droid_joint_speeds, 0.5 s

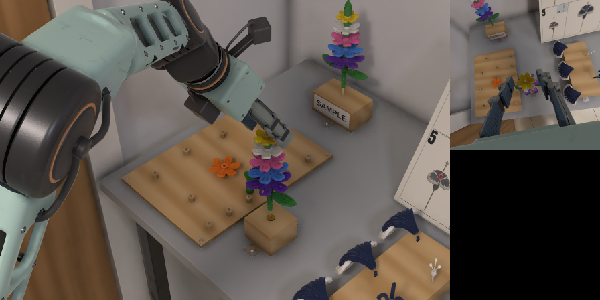R joints 59 22 67 111 127 -38 55, 590 -75 232, 52 -17 -84, -30 -95 1, 53. Torso joints 307. Base. Camera -152 -437 919, 65 38 -66, 46 -89 -6

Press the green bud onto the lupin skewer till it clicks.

[0.04, -0.27, 0.07, 0.26, 0.07, 0.13, 0.23, 0.62, 0.000, 0.000, 0.000, 0.000]
